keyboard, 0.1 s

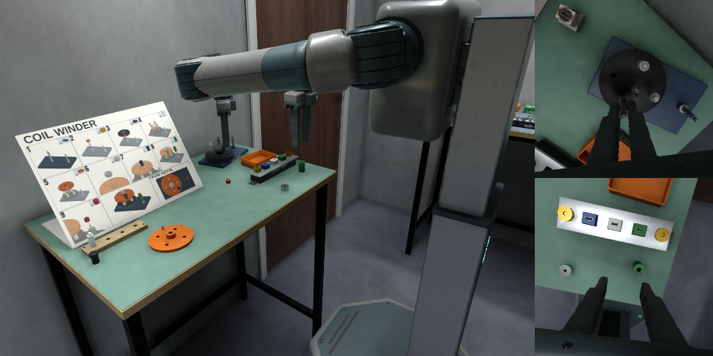R 97 388 1109, 0 100 0, 59 0 81, 48. L -168 438 1244, 0 100 0, -15 0 99, 12. Base. Camera 514, -1 43 90, 100 3 0

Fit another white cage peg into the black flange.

L> f2 x12
